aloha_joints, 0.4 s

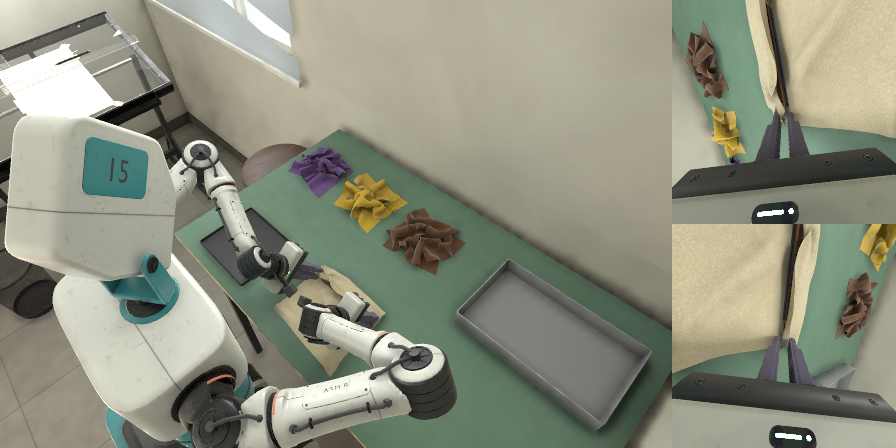R joints 107 36 -129 135 -140 70 24, 447 -153 25, 61 0 -79, 79 1 61, 15. L joints 94 21 -113 126 45 -85 25, 443 60 25, 61 1 -79, -79 -1 -61, 12. Torso joints 274. Base. Camera 82 -532 1025, 40 52 -76, 74 -67 -7
[1.647, 0.360, -1.969, 2.204, 0.779, -1.478, 0.436, 0.10, 1.874, 0.635, -2.255, 2.357, -2.452, 1.225, 0.412, 0.12, 0.274, 0.000, 0.000, 0.000]

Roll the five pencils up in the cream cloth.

[1.662, 0.393, -1.914, 2.172, 0.946, -1.420, 0.338, 0.12, 1.885, 0.669, -2.187, 2.318, -2.242, 1.180, 0.261, 0.12, 0.273, 0.000, 0.000, 0.000]
